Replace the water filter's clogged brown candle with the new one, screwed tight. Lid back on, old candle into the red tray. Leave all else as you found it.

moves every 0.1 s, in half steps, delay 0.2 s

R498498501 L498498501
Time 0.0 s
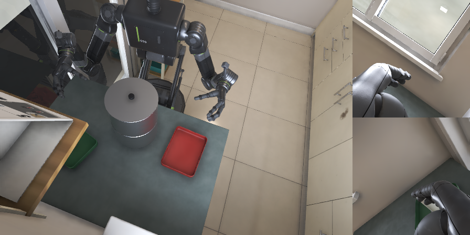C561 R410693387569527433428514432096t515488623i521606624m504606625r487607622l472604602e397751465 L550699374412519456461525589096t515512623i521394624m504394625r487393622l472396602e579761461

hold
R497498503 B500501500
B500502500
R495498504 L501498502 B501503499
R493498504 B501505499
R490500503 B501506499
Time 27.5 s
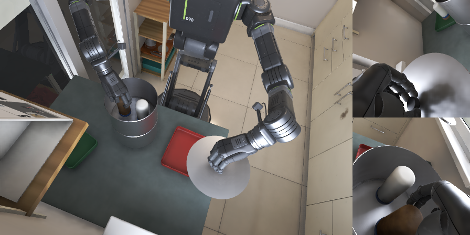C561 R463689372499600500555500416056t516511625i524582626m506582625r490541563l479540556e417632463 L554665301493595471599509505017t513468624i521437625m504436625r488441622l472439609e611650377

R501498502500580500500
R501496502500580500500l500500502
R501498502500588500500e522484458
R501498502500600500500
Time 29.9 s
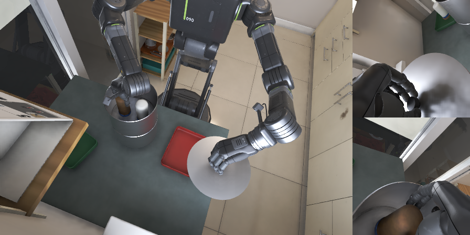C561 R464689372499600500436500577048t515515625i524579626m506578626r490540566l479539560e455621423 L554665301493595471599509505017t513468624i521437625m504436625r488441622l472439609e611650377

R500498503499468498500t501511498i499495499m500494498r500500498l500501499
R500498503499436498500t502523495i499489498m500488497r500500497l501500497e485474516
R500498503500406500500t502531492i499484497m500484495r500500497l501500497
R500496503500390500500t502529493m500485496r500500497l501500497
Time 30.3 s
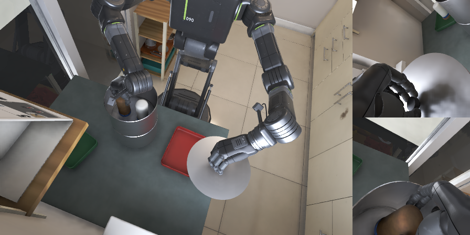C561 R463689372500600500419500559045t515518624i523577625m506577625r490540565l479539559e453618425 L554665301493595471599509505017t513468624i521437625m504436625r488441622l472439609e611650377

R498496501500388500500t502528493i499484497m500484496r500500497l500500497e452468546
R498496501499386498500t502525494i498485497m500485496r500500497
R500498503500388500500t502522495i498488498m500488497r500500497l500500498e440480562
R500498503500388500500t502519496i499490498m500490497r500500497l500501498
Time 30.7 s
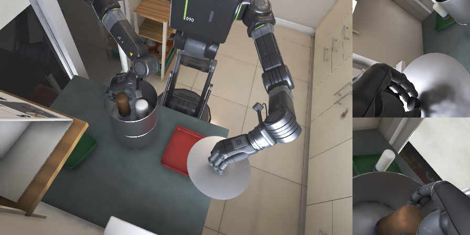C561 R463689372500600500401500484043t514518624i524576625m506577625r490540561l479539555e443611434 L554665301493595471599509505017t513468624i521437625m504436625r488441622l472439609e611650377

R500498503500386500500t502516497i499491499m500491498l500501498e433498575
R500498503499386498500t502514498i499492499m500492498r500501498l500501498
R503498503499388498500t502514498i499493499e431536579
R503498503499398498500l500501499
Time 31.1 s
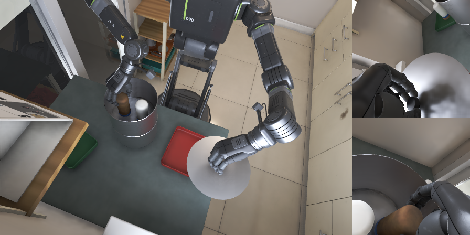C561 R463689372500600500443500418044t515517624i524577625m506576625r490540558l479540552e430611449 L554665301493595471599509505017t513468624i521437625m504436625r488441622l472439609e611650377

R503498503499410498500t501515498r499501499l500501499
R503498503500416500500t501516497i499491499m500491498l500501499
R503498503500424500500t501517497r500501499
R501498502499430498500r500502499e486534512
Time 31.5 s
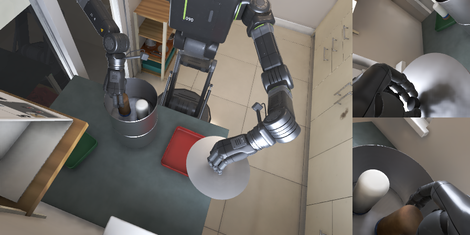C561 R463689372500600501507501400044t515517624i524577625m506577625r490542557l478541551e421617460 L554665301493595471599509505017t513468624i521437625m504436625r488441622l472439609e611650377

R501498502499430498500e487550503
R501496502499426498500e489570493
R501496502498422501500e496582480
R501498502498418501500e506582466
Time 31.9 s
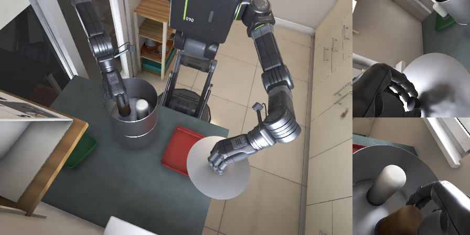C561 R463689372500600500554500416044t514517624i523576626m506576625r490543556l478542551e418626462 L554665301493595471599509505017t513468624i521437625m504436625r488441622l472439609e611650377

R503498503500408500500t501516497i500492498m501492498
R503498503500400500500
R503498503500406500500
R503496503500424500500 Lt501486496i499510497m501506498
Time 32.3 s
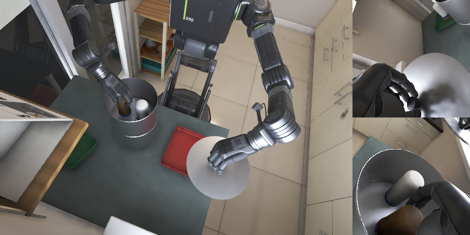C561 R463689372500600500593500464044t514517624i524576625m506576625r490543556l478542551e422639453 L554665301493595471599509505017t513468624i521437625m504436625r488441622l472439609e611650377

R503496503500456500500t502518497m500491498
Rt502519497i498491499
hold
hold
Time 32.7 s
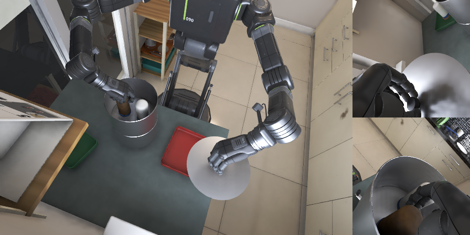C561 R463689372500600500600500499044t515517624i524576625m507576625r490543556l478542551e427640445 L554665301493595471599509505017t513469624i521438625m504437625r488441622l472439609e611650377

Rt501510499i500496499m500495499
Rt501500500i501500500m501500500
Rt500499500i500501500m500501500
R500498503498504501500t500499500i500502500m500502500e500492497
R500498503500514500500t500499500i500503500m500502500
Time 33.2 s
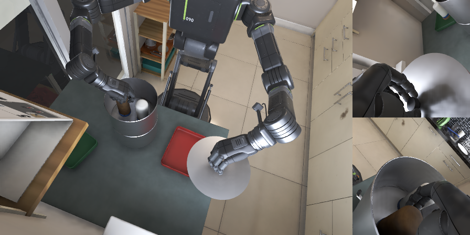C561 R464689372500600500600500499047t515514624i524577625m507577625r490543556l478542551e427640445 L554665301493595471599509505017t513469624i521438625m504437625r488441622l472439609e611650377

R500498503500530500500t500498500i500503500m500503500
R500500503500564500500t500497500i500503500m500504500
R500498503498594501500m500503500e457484570
R498496504497602500500r500499502l500499501e463468571
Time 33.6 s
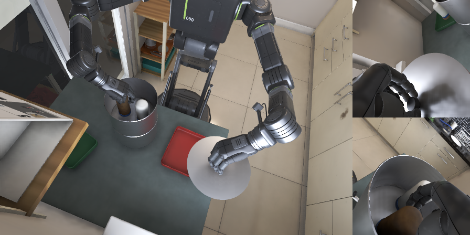C561 R464689372499600501597501476053t514512625i524580625m507580625r490543556l478542551e424639450 L554665301493596471599509505017t513469624i521438625m504437625r488441622l472439609e611650377

R501494504497594500500t501500500r500498506l501498505
R503496503499586498500r500498504l500499504e487458534 Lt503485495i499508497
R503496500499580498500r500497504l501499506
R501498502500578500500r500498504
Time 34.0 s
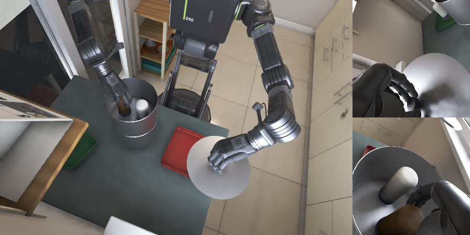C561 R463689372499600500561501420055t515511624i524581625m507582625r490541560l478540554e418632462 L554665301493595471599509505017t513469624i521438625m504437625r488441622l472439609e611650377

R503500503500578500500l501499504e506466498
R503498503500580500500l500500502
R501496502500582500500r500501501
R501496502500590500500r500501501
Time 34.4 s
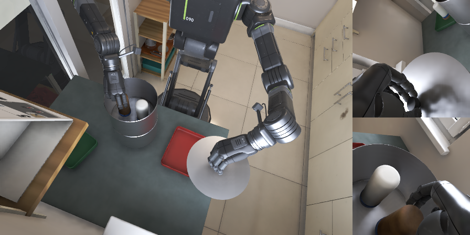C561 R463689373500600501510501400055t515511624i524581625m507582625r490539564l479539559e418625462 L554665301493596471599509505017t514468624i520437625m504437625r488441622l472439609e611650377

R503498500498602501500r500501501e537486435
R503498500498612501500r500500501 Lt501486496
R500496500500616500500e563488410
R501498502503614500500
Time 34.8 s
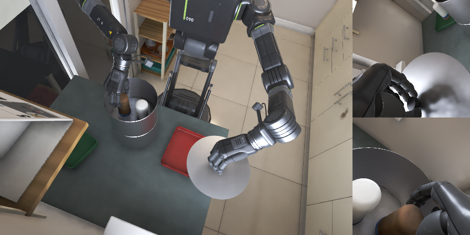C561 R463689372500600499444500417055t515511624i524581625m507582625r490540565l479539560e425623451 L554665301493595471599509505017t514468624i520437625m504437625r488441622l472439609e611650377

R501498502501614502500e571502416
R501500504501616502500e572508424
R501500504503616500500e579484433
R500500506503616500500e583470443
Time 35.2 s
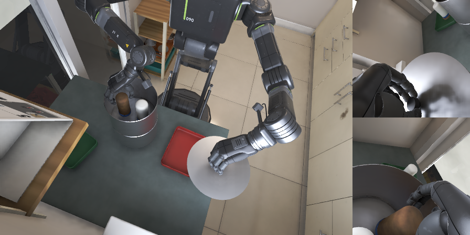C561 R464689372500600499401500483055t515511624i524581625m507581625r490540566l479539560e438623435 L554665301493595471599509505017t514469624i520437625m504437625r488441622l472439609e611650377

R498498504500616500500e579474451
R498496504500604500500m499502500e561494464
R498496504500584500500
R498498504500556500500m499500500
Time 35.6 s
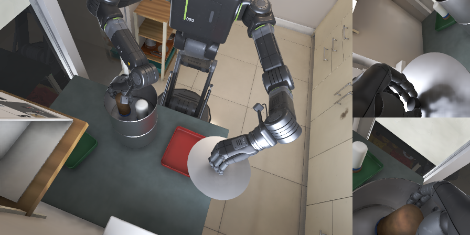C561 R464689372499600500419500558055t515511624i524581625m506582625r490540566l479539560e453618425 L554665301493595471599509505017t514469624i520437625m504437625r488441622l472439609e611650377

Rm500499500
Lt500485496i500509498
hold
hold
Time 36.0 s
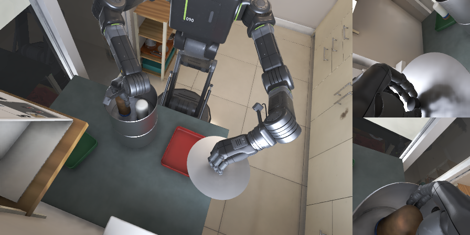C561 R464689372499600500436500576055t515511624i524581625m506582625r490540566l479539560e455620423 L554665301493595471599509505017t514469624i520437625m504437625r488441622l472439609e611650377

Rt500503500i500496500m500496500
Rt500505500i500495500m500495500
Rt500505500i500495500m500495500
R498498504499498498500t500504500i499500500m500499500
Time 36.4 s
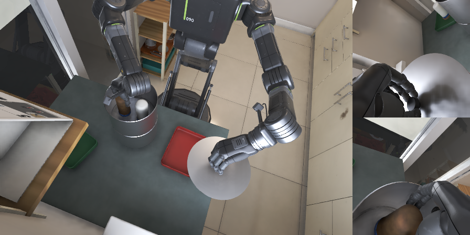C561 R464689372499600500435500576050t515514625i524579625m506579626r490540566l479539560e455620423 L554665301493595471599509505017t513469624i521438625m504436625r488441622l472439609e611650377

R500498503499486498500t499500500i499499500m500499500
R500498503500470500500t500512498i499494499m500494498r500501499l500500499
R500498503500436500500t501523495i499487498m500488497r500500497l501500497e488476513
R498498501500406500500t502531492i499483497m500484495
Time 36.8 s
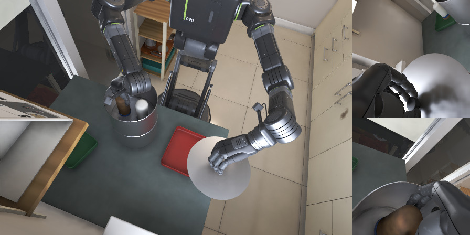C561 R464689372500600500428500569046t515516624i523578625m506577625r490540565l478539559e454620424 L554665301493595471599509505017t513469624i521438625m504436625r488441622l472439609e611650377

R498496501500388500500t503528493m500485496r500500497l501500497e461460538 Lt502485495
R498496501500386500500m500484496r500500497
R498496501500388500500t503525494i498485498m500486497r500500497l500500498
R500496503499388498500t503523495i499487498m500488497r500500497l500500498e438482563
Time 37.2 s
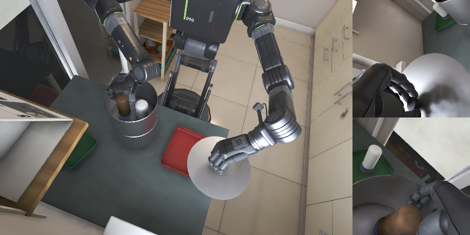C561 R463689372500600500400500504044t515518624i524577625m506576625r490540562l479539556e446612431 L554665301493595471599509505017t513468624i521438625m504436625r488441622l472439609e611650377

R500498503499386498500t502519496i499489498m500490497l500501498
R503498503500386500500t502516497i499491499m500492498r500501497l500501498e433500575
R503498503500386500500t502514498i499492499m500493498l500501498
R503498503500388500500t502512498i499493499l500501498e443514575
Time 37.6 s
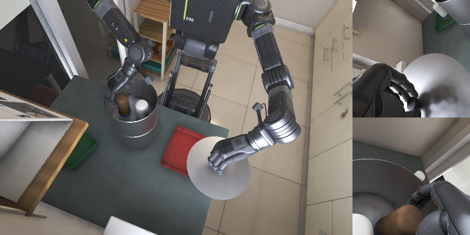C561 R463689372500600500428500431044t515517624i524577625m506576625r491540558l479540553e433610445 L554665301493595471599509505017t513468624i521438625m504436625r488441622l472439609e611650377

R503498503499400498500i499492499r499501499
R503498503500410497500t501514498l500501499
R503498503502418499500t501516497i499490498m500492498r499502499
R503498503500426500500t501518497m500491498
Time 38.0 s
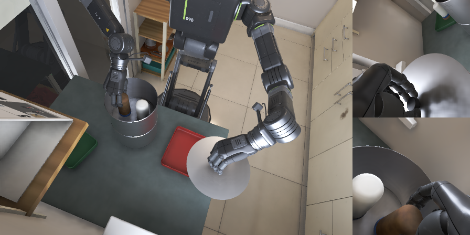C561 R463689372500600500491500400045t515517624i523577625m506576625r490541557l478541551e423613458 L554665301493595471599509505017t513468624i521438625m504436625r488441622l472439609e611650377

R503498503499430498500e482540513
R501496502499432498500e480566507
R501496502500430500500e483582499
R500496503500424500500e493584485
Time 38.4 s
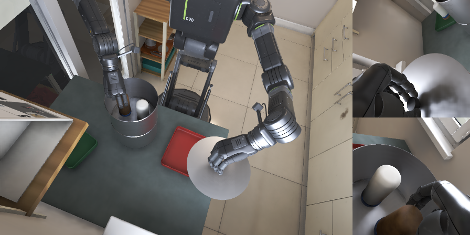C561 R463689372500600500541500409044t515517624i523577625m505576625r490543556l478542551e419621462 L554665301493595471599509505017t513468624i521438625m504436625r488441622l472439609e611650377

R501496504500420500500e504580471
R501498504500410500500 Lt503485495
R501498504500400500500
R503496503499404498500
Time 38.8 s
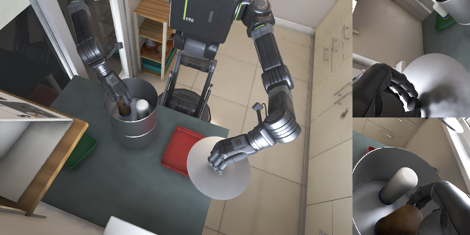C561 R463689372500600500583501445044t515517624i523577625m505576625r490543556l478542551e419636457 L554665301493595471599509505017t513468624i521437625m504436625r488441622l472439609e611650377

R503496503499420498500
R501498504500452500500
R501498504500478503500
hold
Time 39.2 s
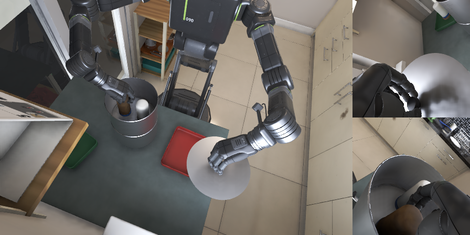C561 R463688372501600500600499496044t515517624i523577625m505576625r490543556l478542551e426640445 L554665301493595471599509505017t514468624i521437625m504437625r488441622l472439609e611650377

R500496503500500500500
hold
hold
Rt501510499i500494500m501495499
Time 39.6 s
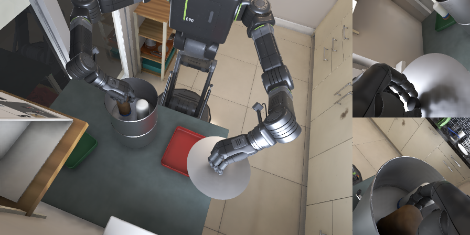C561 R464688372500600500600500499045t515517625i524577625m506576626r490543556l478542551e427640445 L554665301493595471599509505017t514468624i521437625m504437625r488441622l472439609e611650377

Rt500502500i500499500m500499500
Rt500499500i500501500m500501500
R500498503500502500500t500499500i500502500m500501500
R500498503500514500500t500499500i500502500m500502500
R500498503500532500500t500498500i500502500m500503500e484492521
R498498504498564501500t500496500i500503500m500504500
R500498506498592501500t500497500i500501500
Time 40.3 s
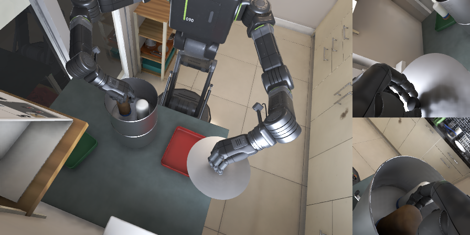C561 R463688372500600500599500488050t515514625i524580625m506579626r490543556l478542551e425640447 L554665301493595471599509505017t514468624i521437625m504437625r488441622l472439609e611650377

R501498504500600500500r500500503l500498504e464474569
R503496503499594498500r500499504l500499503e477458551
R503496500499586498500i500501500r500498507l501498505
R503498503499580498500l501500503
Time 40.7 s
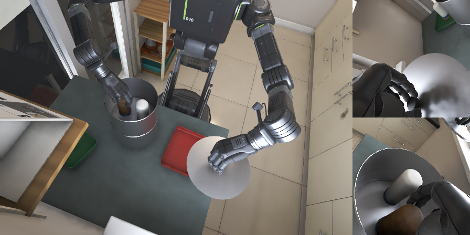C561 R463688372499600500572501430055t515512625i524581625m506582626r490542559l478540554e418634460 L554665301493595471599509505017t514468624i521437625m504437625r488441622l472439609e611650377

R501496502500578500500m501500500r500501503l500500503
R503498503500578500500r500500502l500500502e506462498
R503498503500580500500r500500502
R501496502498582501500r500499502l501500501
